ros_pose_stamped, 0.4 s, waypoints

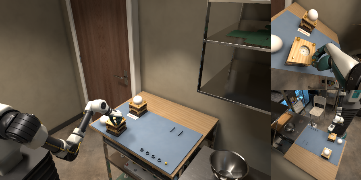R 551 -294 122, 0 -1 -100, 84 -55 0, 6, tips 16 35 124, 24 56 126, 6 55 125, -10 43 56, -22 42 51. Base. Camera -408 -855 983, 81 34 -48, 37 -93 -5
pose: {position: {x: 0.5507, y: -0.2941, z: 0.1215}, orientation: {x: 0.880, y: 0.476, z: -0.001, w: 0.003}}
gripper: {position: 0.0056}
thumb: {thumb_x: 0.0155, thumb_y: 0.0353, thumb_z: 0.1244}
index: {index_x: 0.0240, index_y: 0.0563, index_z: 0.1256}
middle: {middle_x: 0.0065, middle_y: 0.0554, middle_z: 0.1254}
ring: {ring_x: -0.0105, ring_y: 0.0430, ring_z: 0.0561}
little: {little_x: -0.0222, little_y: 0.0422, little_z: 0.0511}
base: {forward: 0.0000, left: 0.0000, turn_left: 0.000}

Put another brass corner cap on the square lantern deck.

pose: {position: {x: 0.5509, y: -0.2943, z: 0.1148}, orientation: {x: 0.880, y: 0.475, z: -0.002, w: 0.003}}
gripper: {position: 0.0000}
thumb: {thumb_x: 0.0155, thumb_y: 0.0443, thumb_z: 0.1214}
index: {index_x: 0.0228, index_y: 0.0505, index_z: 0.1236}
middle: {middle_x: 0.0061, middle_y: 0.0515, middle_z: 0.1234}
ring: {ring_x: -0.0107, ring_y: 0.0432, ring_z: 0.0560}
little: {little_x: -0.0218, little_y: 0.0422, little_z: 0.0510}
base: {forward: 0.0000, left: -0.0001, turn_left: 0.000}
